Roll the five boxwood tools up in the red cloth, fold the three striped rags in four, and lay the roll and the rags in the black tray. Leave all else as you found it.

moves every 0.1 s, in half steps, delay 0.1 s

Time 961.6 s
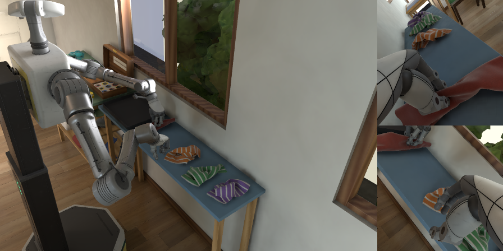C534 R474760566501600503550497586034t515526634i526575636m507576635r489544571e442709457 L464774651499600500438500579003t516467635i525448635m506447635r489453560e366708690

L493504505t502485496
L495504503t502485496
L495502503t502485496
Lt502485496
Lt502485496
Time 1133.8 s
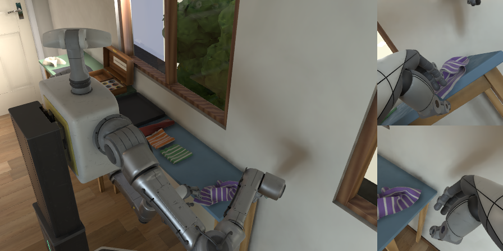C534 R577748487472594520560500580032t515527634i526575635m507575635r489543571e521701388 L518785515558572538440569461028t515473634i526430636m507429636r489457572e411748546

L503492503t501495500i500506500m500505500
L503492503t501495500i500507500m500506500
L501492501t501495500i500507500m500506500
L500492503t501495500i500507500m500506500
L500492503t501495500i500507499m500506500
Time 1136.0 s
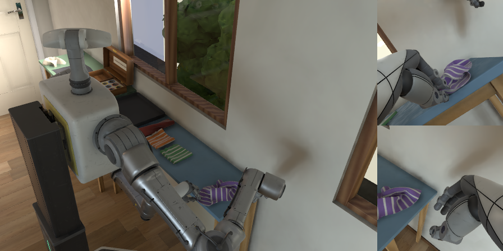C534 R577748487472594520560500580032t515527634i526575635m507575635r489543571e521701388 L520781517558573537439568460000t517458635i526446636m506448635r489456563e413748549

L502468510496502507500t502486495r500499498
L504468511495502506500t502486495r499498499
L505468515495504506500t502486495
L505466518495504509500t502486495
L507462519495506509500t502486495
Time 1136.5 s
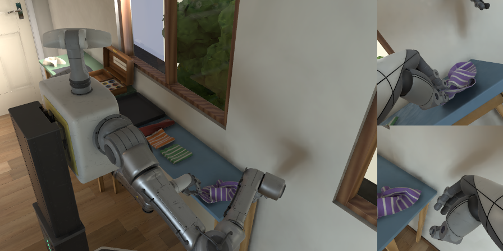C534 R577748487472594520560500580032t515527634i526575635m507575635r489543571e521701388 L521773519554578532434563459000t517459635i526447635m506449635r489454560e412748552

L507466517495506509500t502486495
L504474514496504507500t502486495
L501484508t502486495
Lt502485495
Lt502485495
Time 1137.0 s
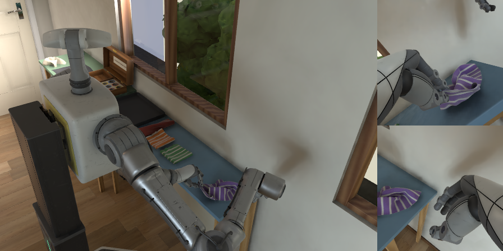C534 R577748487472594520560500580032t515527634i526575635m507575635r489543571e521701388 L523767523549583527428556460000t517459635i526447635m506449635r489454560e412747555

Lt502485495
Lt502485495
L499498501t502485495
L499492504499502501500t502485495
L501484508t502485495e509496514
L504472517498504506500t502485495
L507460522496508507500t502485495
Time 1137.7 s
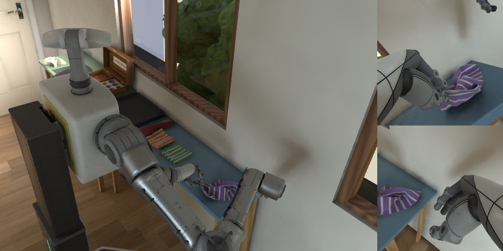C534 R577748487472594520560500580032t515527634i526575635m507575635r489543571e521701388 L523765524549583527427555460000t517459635i526447635m506449635r489454560e412747557

L509450529495510509500t502485495
R496498502 L509444535496510510500t502485495
L509440538496510510500t502485495e523482537
R496498502 L509438538496510510500t502485495e526480539
L509440538496510510500t502485495e528478538
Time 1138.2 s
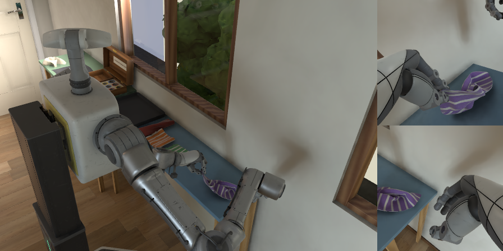C534 R577748487472594520560500580032t515527634i526575635m507575635r489543571e521701388 L525753531543588519419547465000t517459635i526447635m506449635r489454560e415744565

R496498502 L509444535496510510500t502485495e529478536
L506448535496510510500t502486495
R496496502 L506450535495508509500t502486495
R493496505 L507452538496508507500t502485495
R491496508 L505452539498510509500t502485496
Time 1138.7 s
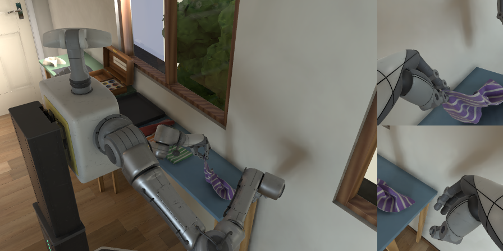C534 R577748487472594520560500580032t515527634i526575635m507575635r489543571e521701388 L528739541536592512413538470000t517459635i526447635m506449635r489454560e422739574

R485498514 L504452541499510510500t502485496
R483498519 L504452541498510509500t502486495e527466545
R477498525 L504454538498510509500t502486495
R476498530 L502454534498510509500t502486495
R472498534 L500456530499508507500t502486495
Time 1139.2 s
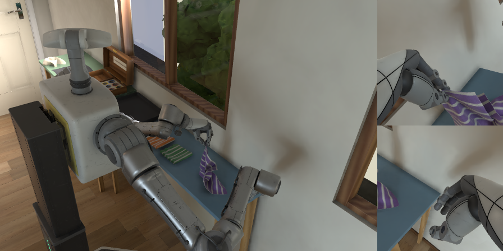C534 R574748491473594520560500580032t515527634i526575635m507575635r489543571e521703389 L529728551530595507407530478000t517459635i526447636m506449635r489454560e427731585

R471496533 L499458526499508504500t502486495
R468498536 L497458521499508504500t502486495
R468498536 L495456517499508504500t502486495
R470498537 L495454514499508504500t502486495
R470498537 L495454514499508504500t502486495
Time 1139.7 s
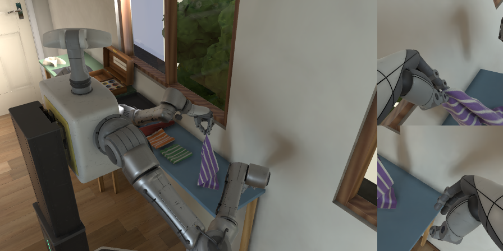C534 R567748500473594520560500580032t515527634i526575635m507575635r489543571e521708393 L529717557525597504404525485000t517459635i526447635m506449635r489454560e432724592

R472498534 L495456514500508503500t502486495
R473498530 L495458514500508503500t502486496
R477496525 L495462512500508503500t502486496
R480496522 L495466509500508503500t502486495
R485498516 L495474506t502486495
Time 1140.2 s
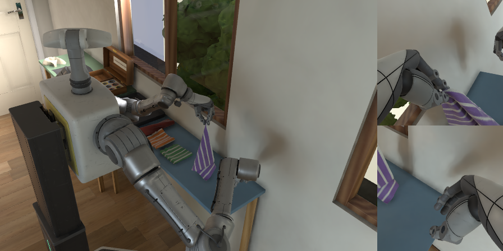C534 R560748508473594520560500580032t515527634i526575635m507575635r489543571e521713399 L529706560522598502403522492000t517459635i526447635m506449635r489454560e436717597

R489498509 L496482504499502501500t502486495e505484512
R493498505 L497490503t502486495
Lt502486495
L497498500t502486495
Lt502486496
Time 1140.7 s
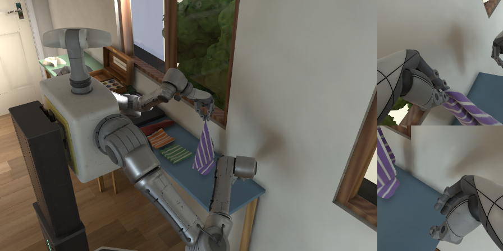C534 R558748511472594520560500580032t515527634i526575635m507575635r489543571e521714400 L528703561521598501402521495000t517459635i526447635m506449635r489454560e437714600

Lt502486496
Lt502486496
Lt502486495
Lt502486495
Lt502486495
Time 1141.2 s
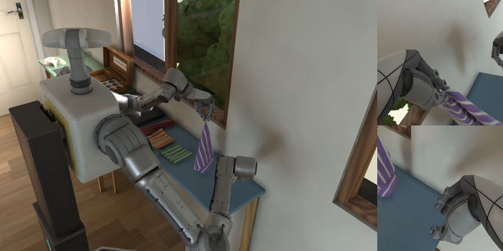C534 R558748511472594520560500580032t515527634i526575635m507575635r489543571e521714400 L529703561521598501402521494000t517459635i526447636m506449635r489454560e437714599

Lt502486495
Lt502486495
Lt502486495
Lt502486496
Lt502486496
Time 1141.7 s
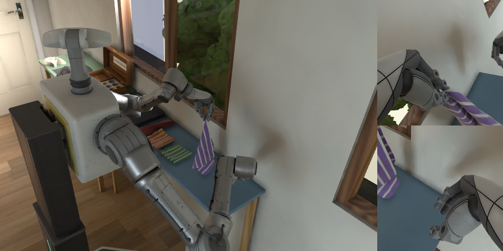C534 R558748511472594520560500580032t515527634i526575635m507575635r489543571e521714400 L529703561521598501402521494000t517459635i526447635m506449635r489454560e437714599

Lt502486495
Lt502486495
Lt502486495
Lt502486495
Lt502486495
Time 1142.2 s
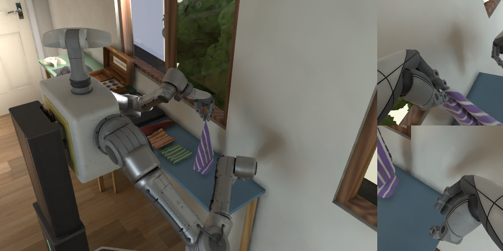C534 R558748511472594520560500580032t515527634i526575635m507575635r489543571e521714400 L529703561521598501402521494000t517459635i526447635m506449635r489454560e437714599

Lt502486495
Lt502486496
Lt502486496
Lt502486496
Lt502486495
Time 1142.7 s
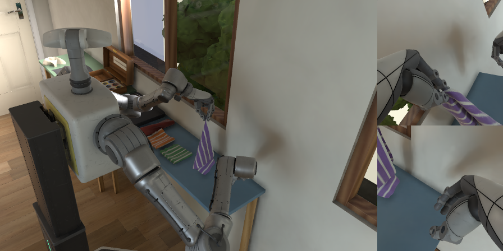C534 R558748511472594520560500580032t515527634i526575635m507575635r489543571e521714400 L529703561521598501402521494000t517459635i526447635m506449635r489454560e437714599

Lt502486495
Lt502486495
Lt502486495
Lt502486495
Lt502486495
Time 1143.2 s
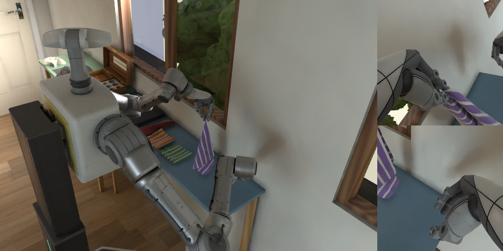C534 R558748511472594520560500580032t515527634i526575635m507575635r489543571e521714400 L529703561521598501402521494000t517459635i526447635m506449635r489454560e437714599

Lt502486495
Lt502486496
Lt502486496
Lt502486496
Lt502486495
Lt502486495
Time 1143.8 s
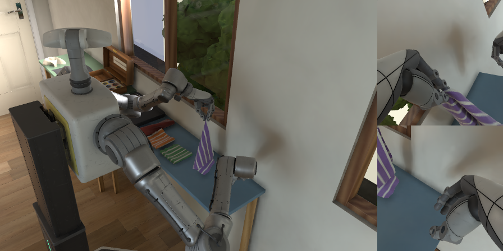C534 R558748511472594520560500580032t515527634i526575635m507575635r489543571e521714400 L529703561521598501402521494000t517459635i526447636m506449635r489454560e437714599

Lt502486495
Lt502486495
Lt502486495
Lt502486495
Lt502486495
Lt502486496
R497496503 L497498500501502499500t502486496
R498494506501500501500 L497498500501504499500t502486496
